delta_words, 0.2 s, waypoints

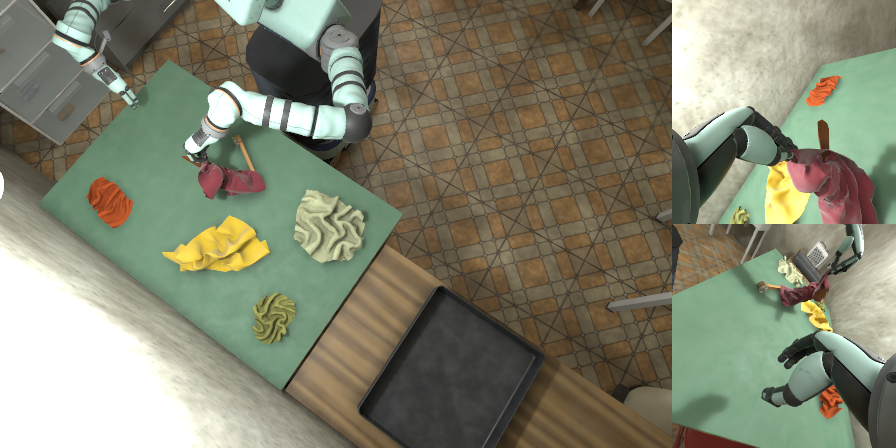R -608 1142 670, 0 100 0, 67 0 -74, 40, tips 13 13 105, 18 66 105, 3 66 105. L -355 1047 444, -12 99 -9, 80 15 58, 0, tips 10 -37 104, 18 -37 104, 4 -37 105. Base. Camera 1245, -1 97 25, 100 1 0

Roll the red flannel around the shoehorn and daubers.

R right 0 close 1t500500500i500500500m500501500 L left 11 down 14 away 7 tipaway 1 tipright 1t508468480i496520487m501510493
